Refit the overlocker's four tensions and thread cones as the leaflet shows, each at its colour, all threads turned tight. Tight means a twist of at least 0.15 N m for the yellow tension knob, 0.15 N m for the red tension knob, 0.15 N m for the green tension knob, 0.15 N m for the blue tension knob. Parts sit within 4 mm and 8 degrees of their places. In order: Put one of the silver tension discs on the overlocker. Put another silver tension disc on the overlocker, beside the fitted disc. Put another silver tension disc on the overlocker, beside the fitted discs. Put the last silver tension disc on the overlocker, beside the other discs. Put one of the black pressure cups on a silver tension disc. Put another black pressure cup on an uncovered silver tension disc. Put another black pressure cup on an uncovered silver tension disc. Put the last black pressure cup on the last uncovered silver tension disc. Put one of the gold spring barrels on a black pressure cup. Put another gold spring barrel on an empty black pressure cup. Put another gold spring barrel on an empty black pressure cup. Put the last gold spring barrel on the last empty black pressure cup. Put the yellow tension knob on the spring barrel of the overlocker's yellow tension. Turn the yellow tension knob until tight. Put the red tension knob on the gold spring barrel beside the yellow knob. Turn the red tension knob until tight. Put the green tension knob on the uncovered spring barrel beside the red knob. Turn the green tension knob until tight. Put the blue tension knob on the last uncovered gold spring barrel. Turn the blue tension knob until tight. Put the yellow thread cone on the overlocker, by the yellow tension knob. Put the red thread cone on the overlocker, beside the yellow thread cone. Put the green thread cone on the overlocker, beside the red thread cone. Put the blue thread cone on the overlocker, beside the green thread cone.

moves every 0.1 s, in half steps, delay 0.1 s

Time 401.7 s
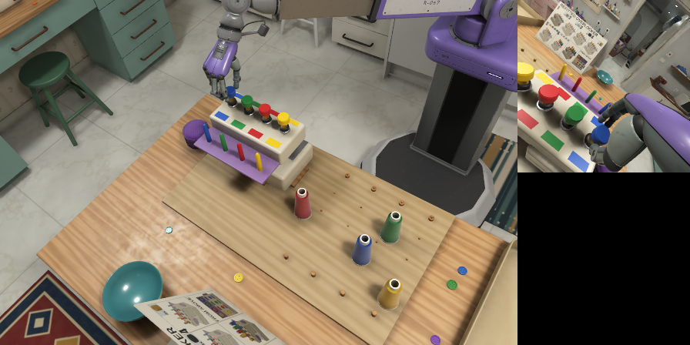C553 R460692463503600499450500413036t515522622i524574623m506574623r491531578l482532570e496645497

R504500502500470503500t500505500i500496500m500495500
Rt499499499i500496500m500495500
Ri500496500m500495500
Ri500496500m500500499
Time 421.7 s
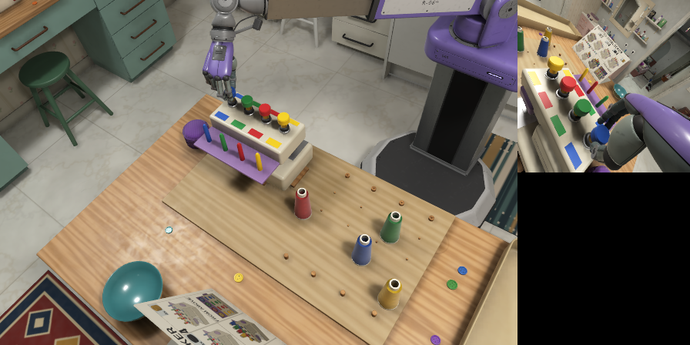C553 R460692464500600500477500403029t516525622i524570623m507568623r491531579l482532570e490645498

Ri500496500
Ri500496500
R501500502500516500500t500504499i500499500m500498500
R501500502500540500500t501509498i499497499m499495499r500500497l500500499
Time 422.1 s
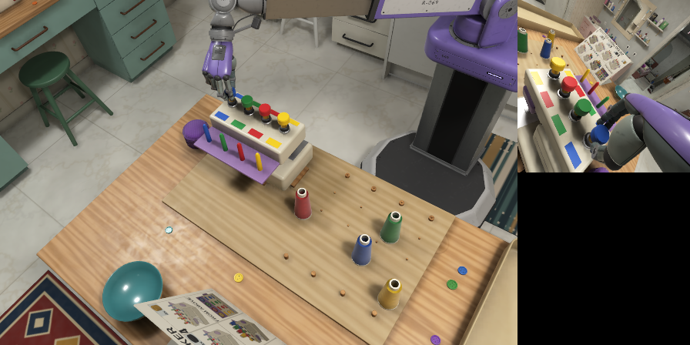C553 R460692464500600500476500403029t515524622i524567623m507569623r491531579l482532570e491645498

R503502500500572500500t501513497i499495499m499493498r500499496l501499496
R503502500500598500500
R503500500501612502500t502512497i499494499r500499496l502499496
R503500500501616502500r500499496l502500496
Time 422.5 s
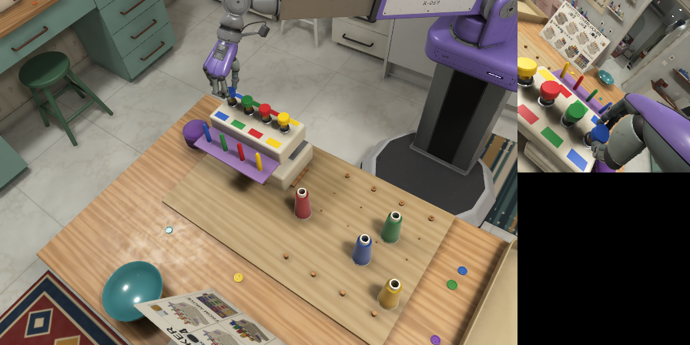C553 R460693464501600500430501428024t514527622i524567623m506566622r491530575l483531566e505645492

R503500500501618502500t502511497r500499496l501500496
R502500499501618502500r500499496l501499496
R500500500502618503500r500499496l500499496
R501500502502618503500r500499496l500500496
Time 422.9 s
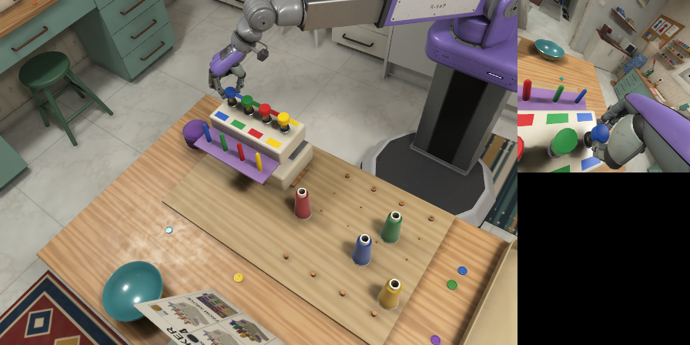C553 R460693464501600499400501491024t514528622i524567623m506567622r491529572l484531562e513645481

R501500502503618500500r500499496
R501500502503618500500r500499496
R501500502503618500500r500500496l500500499
R501500502502618499500t502510497
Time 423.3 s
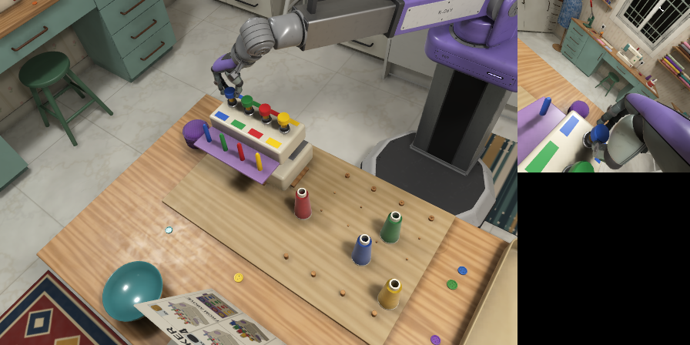C553 R460693464500600499431501573024t514528622i524567623m506566622r492528567l483531558e505645458

R501498502502606499500t501505499i499497500m500498500r500500499
R501498502502588499500t499500500i500501500m500501500r500500502l500500501
R501498502502558499500t500499500
R501500502500528497500r500500501
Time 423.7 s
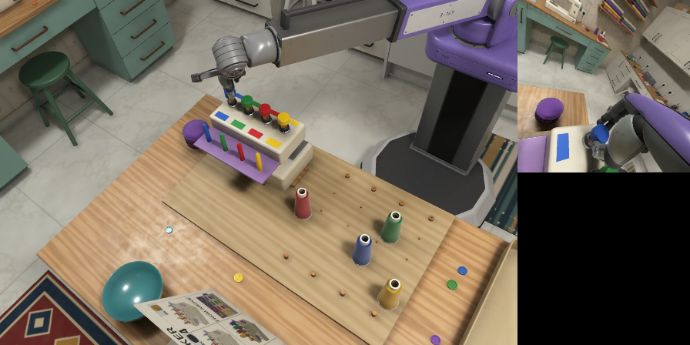C553 R460692464499600499491501600026t514526622i524568623m506567623r492528567l483531557e491644450

R501500502500492497500t501499500i500501500m500501500
R501502502502460499500t501499500i500502500m500502500
R501502502500428500500t501495500i500506500m500505500r500500501l500500502
R501500502500402500500m500505500r500502505l500499505
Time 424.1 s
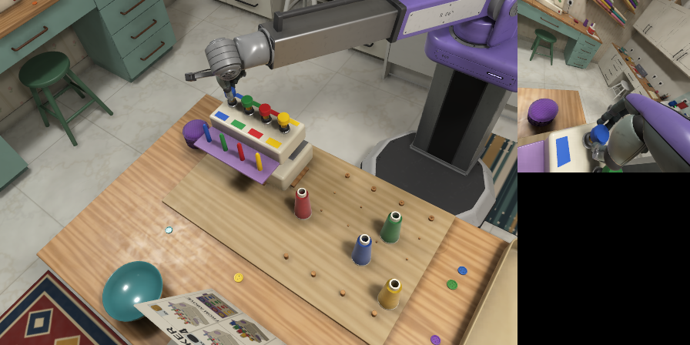C553 R460693464500600500481500598029t514525622i524569623m506569623r492528568l483531558e496645451

R504498502500388500500r500502506l500501509
R504500502498382501500t501499500r500502506l499501506
R503502500498380501500l500501504
R501500502500382503500m500501500r500501503l500501502
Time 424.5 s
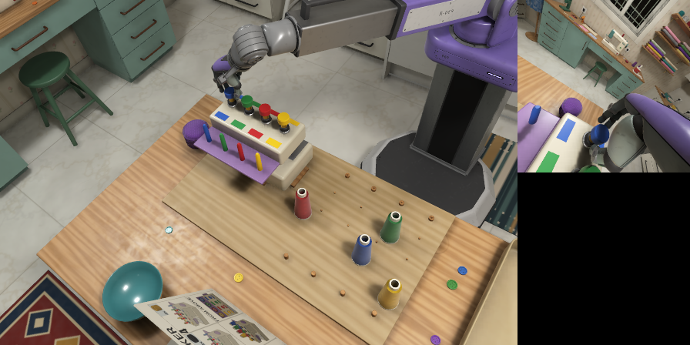C553 R460693463501600500425501566038t515521622i524574623m506573623r492530574l483531565e508645461

R501500502498384504500r500501503l500501505
R502500503497384502500
R502500503497382502500
R501498504497382500500
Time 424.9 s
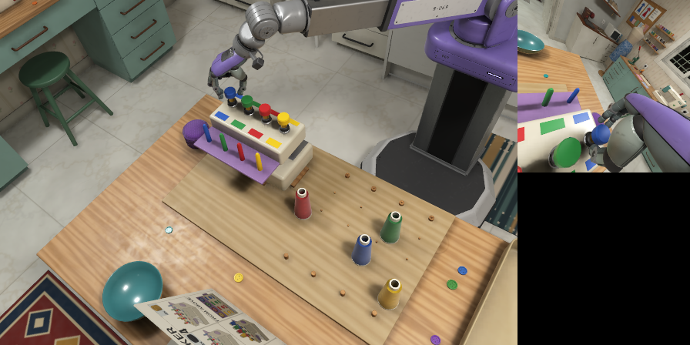C553 R460693463501600501402501481038t515521622i524574623m506574623r492531578l482532569e512646484

R500498503497380500500
R500500503497382500500t500501500i500499500
R501500502496394501500t500504500i500495500m500497500
R502500503497412500500t500505500i500494500m500496500
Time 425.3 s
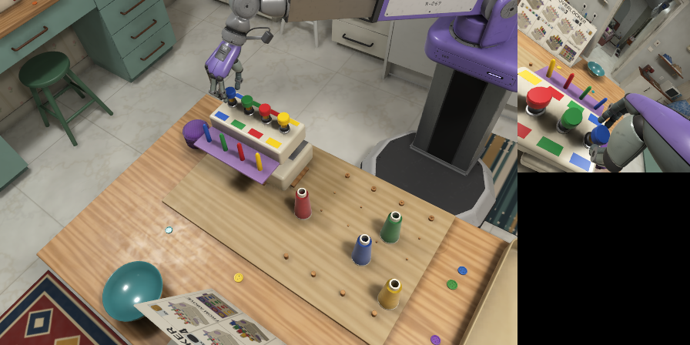C553 R460693463500600502438501422038t515521622i524574623m506574623r492531578l482532570e501645494

R502500503497442500500t500505500i500494500m500496500
R501500502499472498500t500504500i500494500m500496500
Rt500504500i500494500m500496500
Rt500499500i500494499m500496500
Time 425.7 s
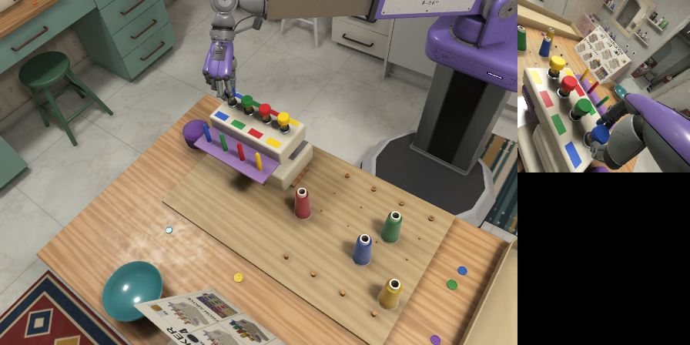C553 R460693464499600500477500403027t515526622i524567623m506569623r492531578l482532570e490645498

Ri500498500m501496501
R501500502499506498500m501495500
R502500503500528500500t500504499i499498500m500500499
R502500503500556500500t500509498i499495499m500498498r500499498l500500499
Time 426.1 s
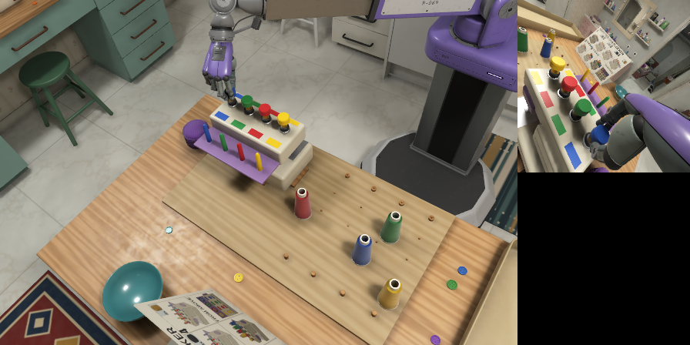C553 R460692463500600500474500403026t515524622i524565623m507566624r492531578l482532570e492645498

R502500503500586500500t500513497i499493499m499495498r500499496l501499496
R501500502500606500500t501513497i499492499m500493498
R501500502501616502500r500499496l502499496
R501500502501618502500r500499496l502500496
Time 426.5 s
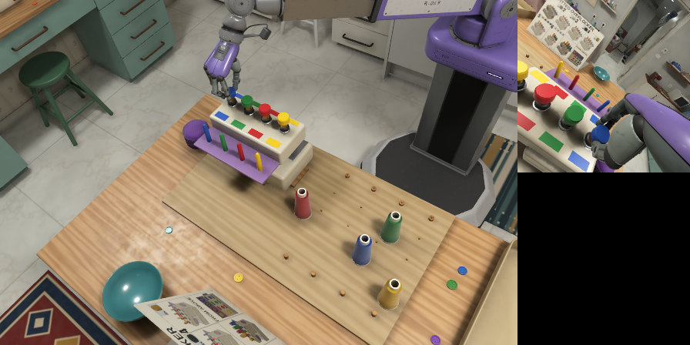C553 R460693463501600500431501428024t515527622i525565623m506567623r492531575l483531567e503645494

R502500503501618502500r500499496l501500496
R502500503502618503500t502511497r500499496l501499496
R502500503502618503500r500499496l500499496
R502500503501618502500r500499496
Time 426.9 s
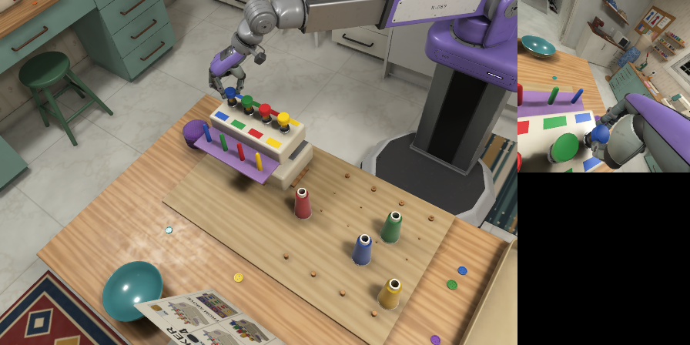C553 R460693463501600499401501510023t515527622i525564623m507567623r492529571l484531561e513645474

R502500503503618500500r500499496l500500498
R502500503503620500500r500499496l500501498
R504500502502620499500
R503500500502614499500t501508498i499495499m499496499r500500498
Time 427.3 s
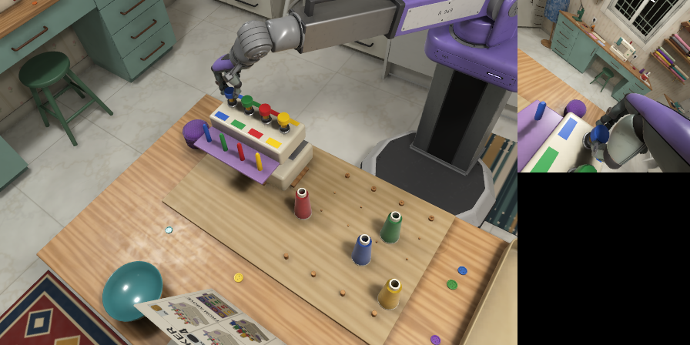C553 R460693464499600499439501580023t516527622i525564623m507566623r492528567l483531558e503645456

R503498500503596498500t500502500i500499500m500499500r500500501l500500501
R503498500503572498500t500499500i500501500m500501500
R503500500500540497500
R503500500500510497500t500499500i500501500m500501500
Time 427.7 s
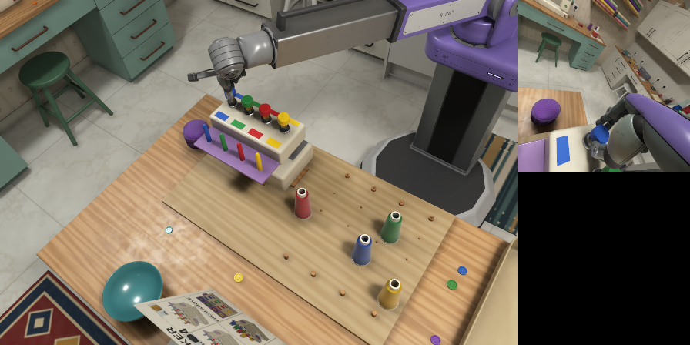C553 R460693464499600500496500600026t516526622i525566623m507568623r492528567l483531558e490644450

R503500500500474500500l500499501
R503500500500444500500t500497500i500503500m500503500
R501500502500414500500t500494499i499509499m500506499r500501503l500500502
R501500502500392500500t500495500i499511499r499502505l500500505
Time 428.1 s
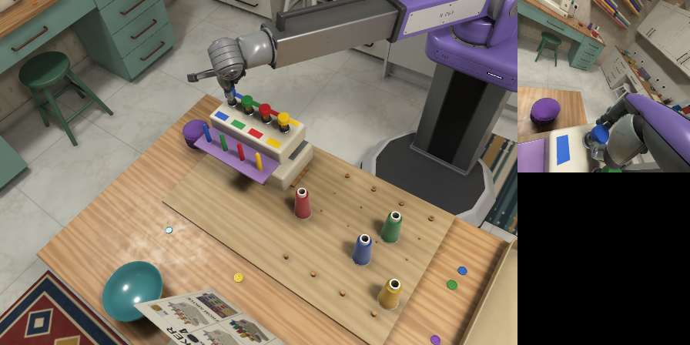C553 R460693464500600500474500597030t516524622i525568624m507570623r492528568l483530559e498645452

R501500502498382501500t500498500i499506499m500503500r499501505l500501508
R504500502500380503500i499501500r500501504l500500506
R502500503500380503500r500501503l499502507
R501500502500382503500i500498500r500501503l499502504
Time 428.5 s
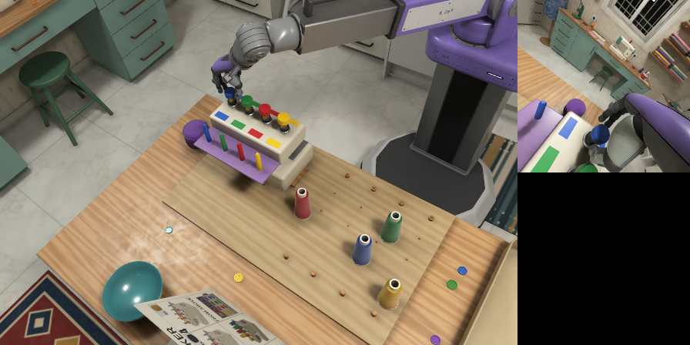C553 R460693463501600500413501549039t515521622i524575623m507574623r492530574l483530565e512645468

R500500503497382502500l500502504
R502500503497382502500r500501502
R501498504497382502500
R501498504497382502500
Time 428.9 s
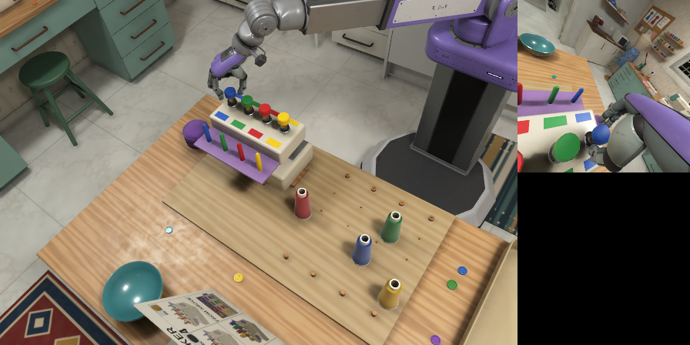C553 R460693463501600501404501471038t515521622i524574623m507574623r492531577l482532570e511646486

R500498503498382501500l500500501
R500500503497386500500t500503500i500499500m499497500
R500500503497402500500t500506500i500496500m499494500
R501500504497424500500
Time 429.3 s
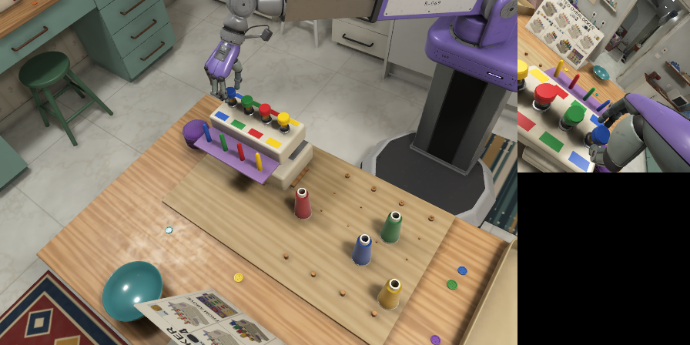C553 R460693463500600501453501412036t516522622i524573623m506573623r492531578l482532570e495645497

R501498504497458500500t499505500i500496500m500494500
Rt499499500i500496500m500494500
R501500502i500496500
Ri500496500m500500499
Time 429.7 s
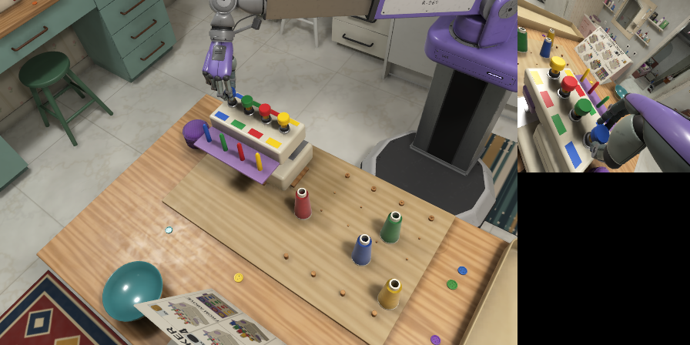C553 R460693463500600500477500403028t515525623i524568623m506567624r492531578l482532570e490645498

Ri500496500
R502500503500516500500t500502499i500498500m500498499
R501500502500540500500t500507499i499499500m500494499r500500499l501500500
R503500500500572500500t501511497i499496499m500492498r500499496l501500497
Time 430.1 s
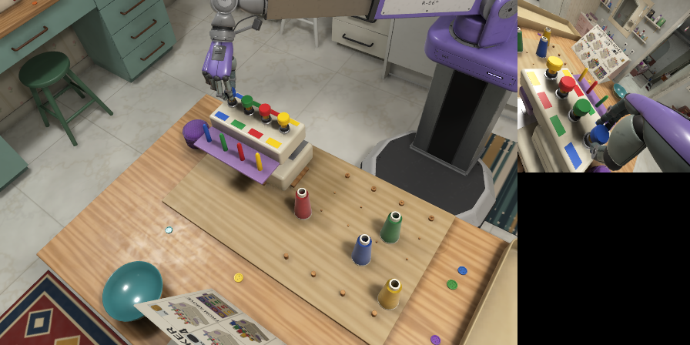C553 R460693463500600500465500406026t515525622i524566623m506566623r492531578l482532570e493645498

R503500500500596500500t502514497i499495499m500492498l502499496
R503500500501612502500i499494499r500499496
R503500500501616502500m500492498r500499496l502499496
R503500500501618502500m500491497r500499496l501499496
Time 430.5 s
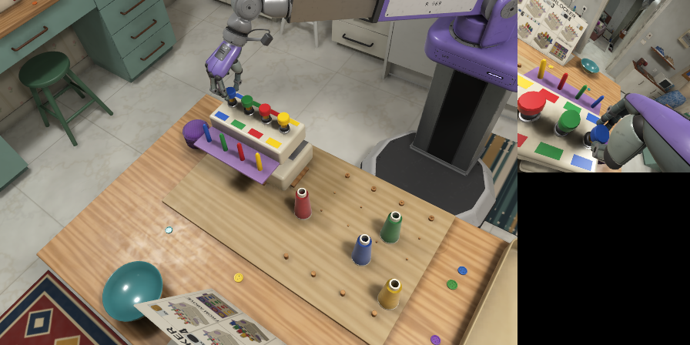C553 R460693464501600500417501444024t515527622i524566623m506566623r492530574l483531566e505645492

R503500500501618502500i499493498r500499496
R503500500501618502500r500499496l501499496
R503500500501618502500r500499496
R503500500503618500500
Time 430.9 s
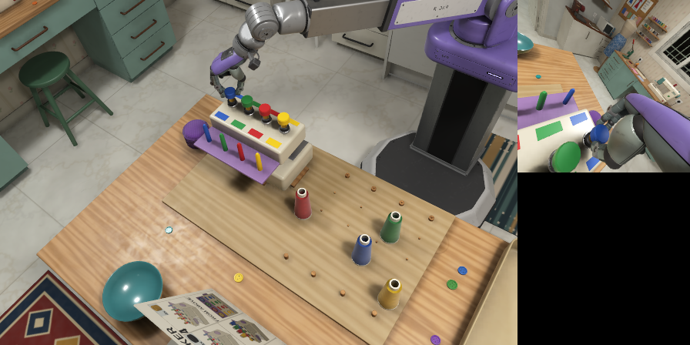C553 R460693464501600498405501530024t515527622i524566623m507565623r492529570l484530561e513645471

R503500500503618500500i499494499m499491497r500499496l500501498
R503500500503618500500
R501500502503620500500t501511497
R501500502502606499500t500505499i500497500m500496499r500500499l501500500
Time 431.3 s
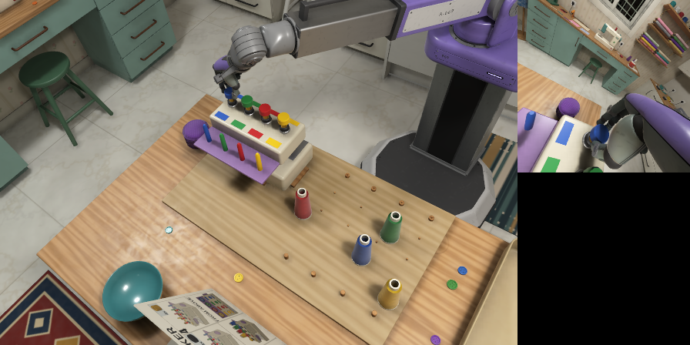C553 R460693464499600499456501590024t515527622i524566623m506565623r492528567l483530558e501645455

R500500500502588499500t499500500i500500499m501500500r500500502l500499501
R503500500500558497500i500501500m501501500
R503500500500528497500t501500500m500501500
R501500502500492497500t501499500i500501500m500501500
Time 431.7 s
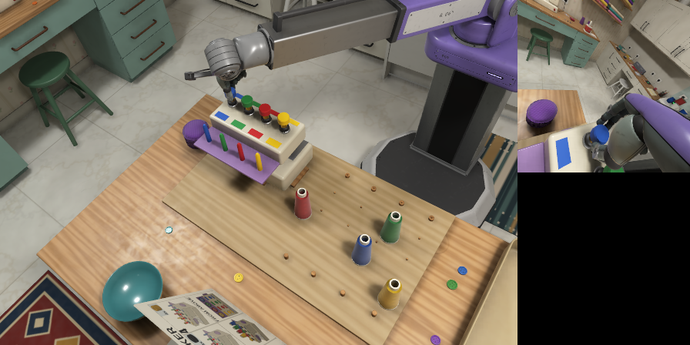C553 R460693464499600499498501600027t514525622i524567623m507567624r492528568l483529559e490644450

R500500500502460499500t501498500i500502500m500501500
R501500502500428500500t501495499i500506500m500506499r500501501l500500502
R503500500500402500500i500507500m500508499r499502505l500501504
R503500500500388500500t500497500m500508499l500501505
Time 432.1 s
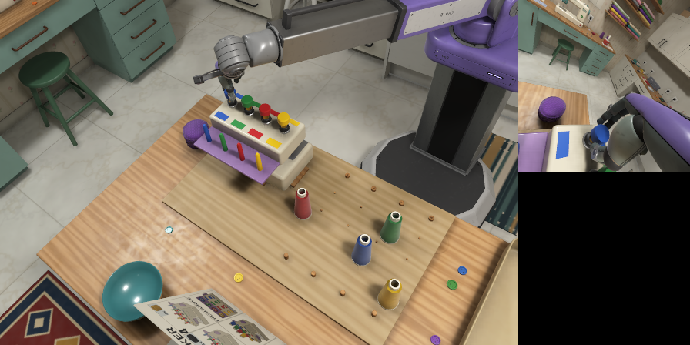C553 R460693464501600500456501590036t515521622i524572623m507572623r492529570l483530561e500645454

R503500500500384503500i500502500m500503500r499502506l500502508
R502500503498384501500r500501503
R502500503498382501500t500501500m500498500r500501503
R501502502497382502500r500501502
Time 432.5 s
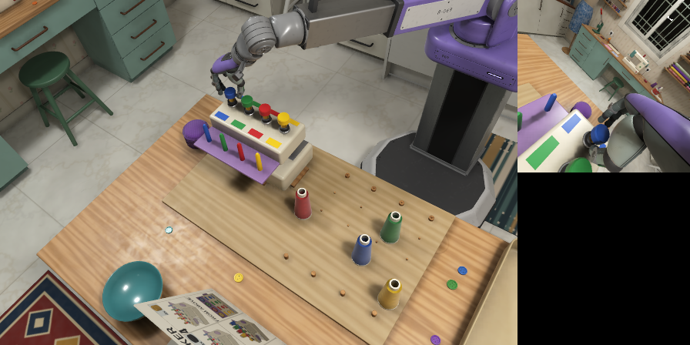C553 R460693463501600501405501530039t515520622i524574623m507575623r492531576l483531568e512645470

R501502502497382502500l500501502
R501500504497384502500l500501502
R501498504497384500500
R502500503497382500500l500501502
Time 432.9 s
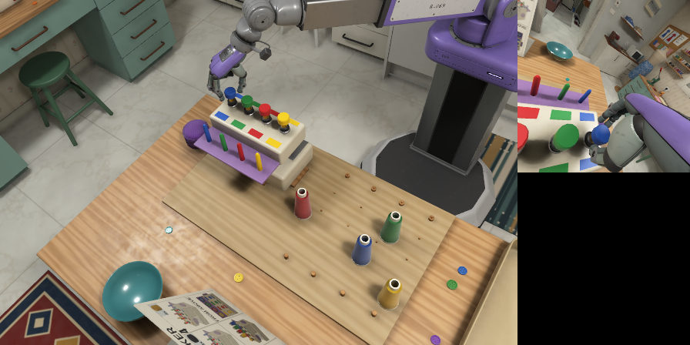C553 R460693463500600501412501453038t515521622i524574623m507574623r492532578l482532569e509646488

R501500502497382500500
R501500502496394501500t500504500i500496500m500496500
R500498503496412498500t500505500i500495500m500495500
R501500504496442498500t500505500i500495500m500495500
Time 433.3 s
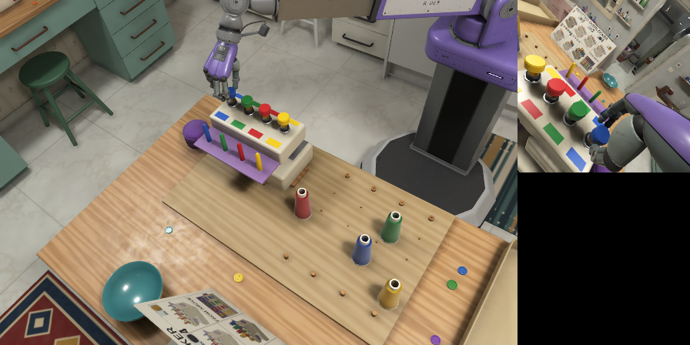C553 R460693463499600501466500406033t515524622i524571623m507571623r492532578l482532570e494645497

R501500502499472498500t500505500i499495500m500495500
R503500500499492498500t500504500i500495500m500495500
Rt500499500i500495500m500495500
Ri500495500m500499500
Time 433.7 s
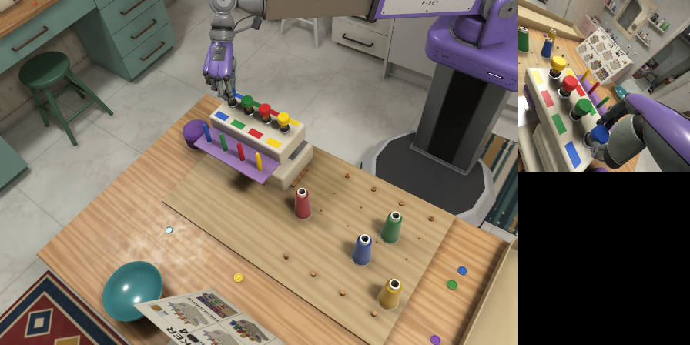C553 R460693463500600500477500403026t515525623i524566623m507567623r492532578l482532570e490645498

R501500502500506500500t500504499i499499500m500498499
R502500503500530500500t501511497i499498499m499497498r500499498l500500499
R502500503500556500500t501515496i499496499m499494498r500499496l501499496
R501502502500586500500t501515496i499494498m499493498
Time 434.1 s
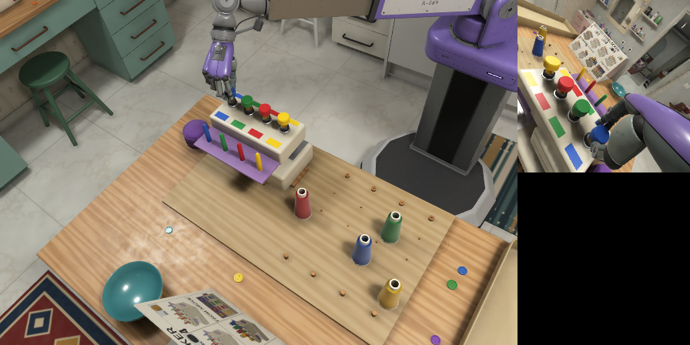C553 R460693464500600500459500409024t515527622i524566623m506567623r492531577l482532569e495645497

R503500500500606500500t501513497i499493499r500499496l502499496
R501500502501616502500r500499496l502500496
R501500502501616502500r500499496l502500496
R501500502501616502500r500499496l501499496
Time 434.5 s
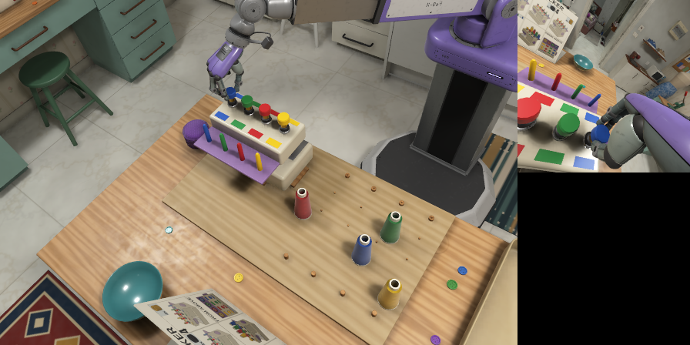C553 R460693463501600500412501452024t515527622i524566623m506566623r492530573l483531564e507646491

R501500502501618502500i499493498r500499496l500499496
R501500502501618502500
R501500502503618500500r500499496l500500497
R502500503503618500500r500499496
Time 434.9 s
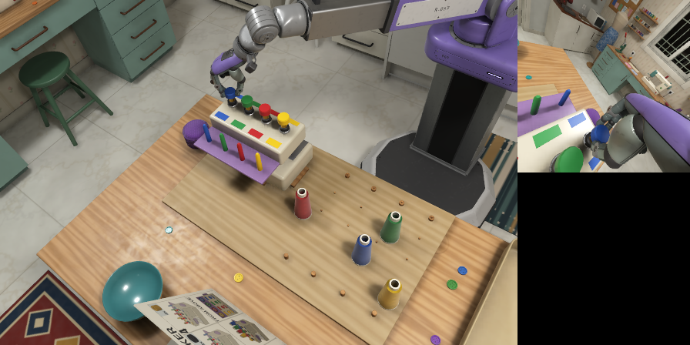C553 R460693463500600498405501530024t515527622i524565623m506566623r492529569l483530560e513646474

R502500503503618500500
R502500503502618499500r500500496l500501499
R501500502503614498500t500509497i499495499m500495498r500500498l500500499
R501500502503598498500t500503500i500499500m500499500r500500501l500500501
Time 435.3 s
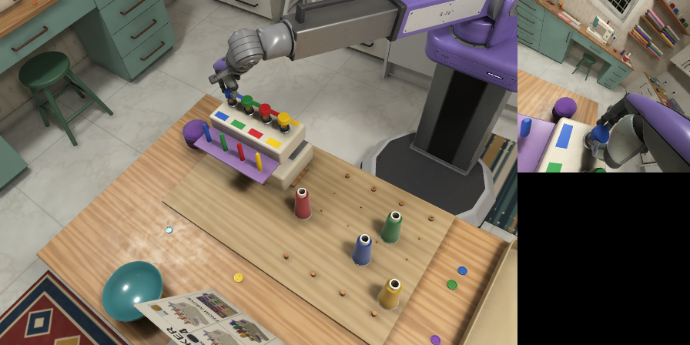C553 R460693464499600499464501593024t515527622i524565623m506566623r492529566l483531557e499645453

R503498500503576498500t500499500i500501500m500501500
R504498502500542497500
R503500500500510497500t501499500i500501500m500501500
R504502502499474498500i500501500
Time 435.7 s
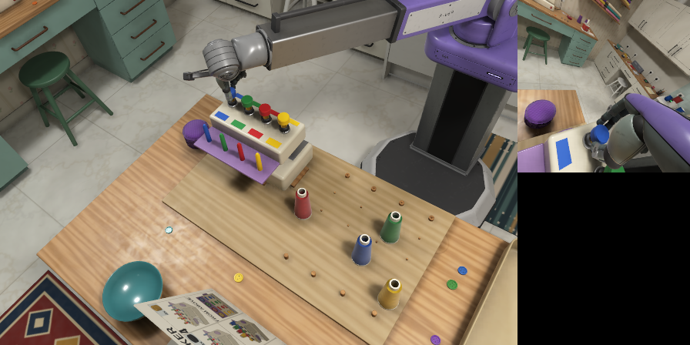C553 R460693464500600500497500600027t515525623i524567623m506568623r492528567l483531558e490644450

R501502502500444500500t500497500i500504500m500503500
R501500502500414500500t500495500i500507500m500506500r500500503l500500504
R501500502500394500500t499495499i500506500l500501505
R503500500500384500500t500497499l500500507
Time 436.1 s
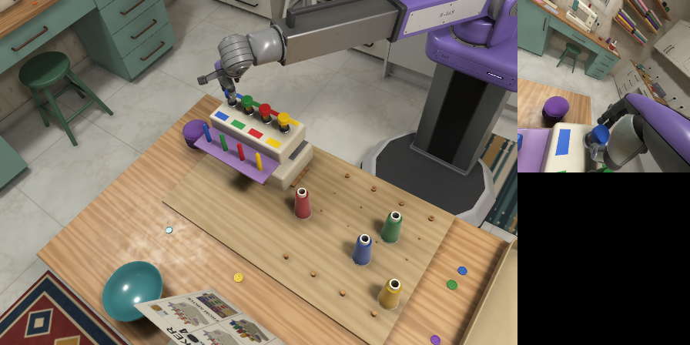C553 R460693464501600500456501590035t515522623i524572623m506572624r492528569l483530560e498645453

R503500500500382503500t500499499m500501499r500501503l499501508
R502500503500382503500r500501503
R502500503498380501500t500501500r499501503l500501505
R502500503498382501500r499501503
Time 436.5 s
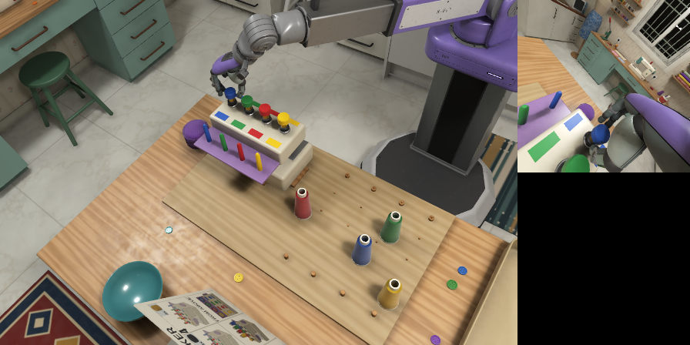C553 R460693463501600501402501521039t515521622i524574623m506574623r492530574l482531568e513646472

R501500502497382502500r499501503l501501502
R501500504497382502500l501501502
R501500504496384501500r500501502
R501500504497382500500
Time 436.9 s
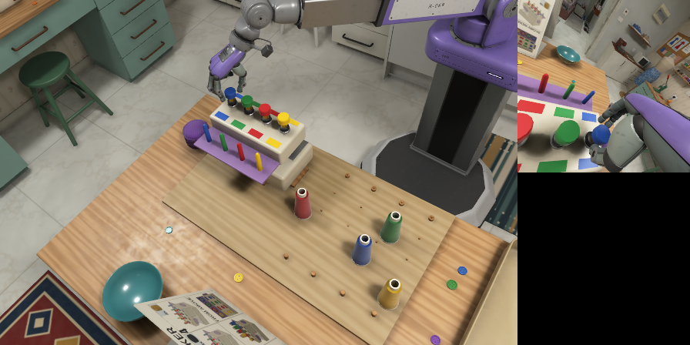C553 R460693463500600501417501444038t515521622i524574623m506574623r491531578l482532570e508646490

R500498503497386500500t500501500i500498500m500499500
R500498503497402500500t500504500i500495500m500496500
R500500503497424500500
R502500503497456500500t500504500i500495500m500496500
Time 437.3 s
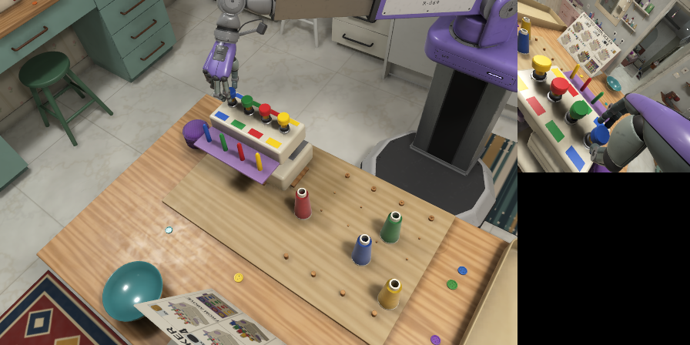C553 R460693463500600501465500406033t515523622i524571623m506572623r492531578l482532570e495645497

Rt500504500i500495500m500496500
Ri500495500m500496500
R501500502t500499500i500494500m500496500
Rt500501500i499498500m501500500
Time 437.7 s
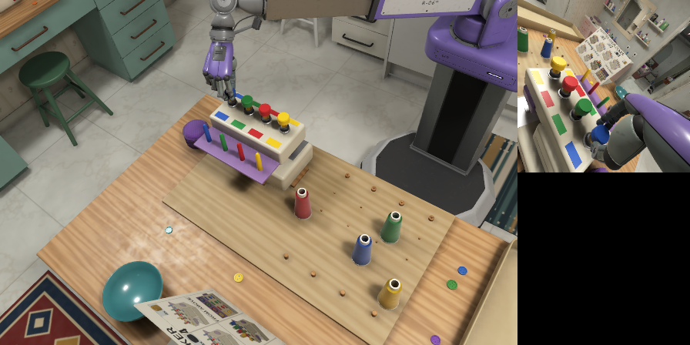C553 R460693463500600500477500403027t515525622i524566623m506568623r492531578l482532570e490645498

R501500502500516500500t501508498i499496499m500498499r500500498l501500499
R501500502500542500500t501515496i498494498m500495498r500499496l501499497
R501502502500572500500t501517495i499492498m499493498l502499496
R501500502500598500500r500499496l502499496
